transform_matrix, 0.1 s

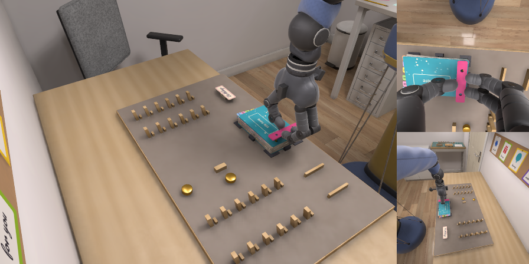R 704 -55 64, 1 0 -100, -1 100 0, 13, tips 0 -21 159, 15 14 160, -15 14 161. Base. Camera 1160 328 571, -35 -66 -67, -87 50 -3
matrix: -1.000 -0.009 0.006 0.704 -0.009 1.000 -0.003 -0.055 -0.006 -0.003 -1.000 0.064; gripper: 0.013; thumb: 0.000 -0.021 0.159; index: 0.015 0.014 0.160; middle: -0.015 0.014 0.161
base: 0.000 0.000 0.000

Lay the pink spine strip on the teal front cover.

matrix: -1.000 -0.009 0.006 0.705 -0.009 1.000 -0.003 -0.053 -0.006 -0.003 -1.000 0.061; gripper: 0.000; thumb: 0.000 -0.018 0.157; index: 0.015 0.011 0.159; middle: -0.015 0.011 0.159
